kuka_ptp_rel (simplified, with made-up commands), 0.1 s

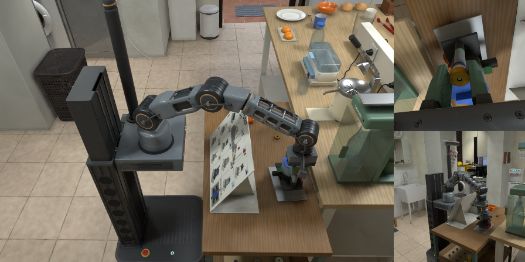R joints 21 53 57 0 70 71, 623 -214 1043, 1 0 -100, -100 3 -1, 27. Torso joints 585. Base. Camera 301 -969 1964, -4 72 -69, 100 2 -4

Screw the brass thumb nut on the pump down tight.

PTP_REL {A1 0.02, A2 0.19, A3 -0.32, A4 0.02, A5 0.09, A6 6.28}
GRIP(18.8)
